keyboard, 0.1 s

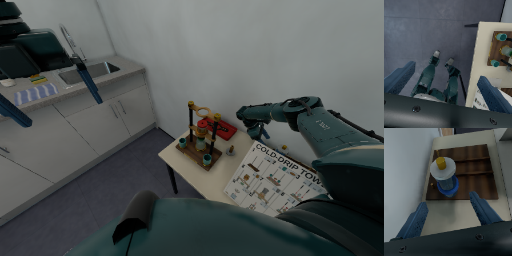R 406 548 442, 66 64 -39, -50 -1 -87, 74. L -258 153 212, 0 100 0, 79 0 61, 110. Base. Head -18 45. Camera 666, 0 71 71, 100 0 0

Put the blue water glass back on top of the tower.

R> d10 f8 s6
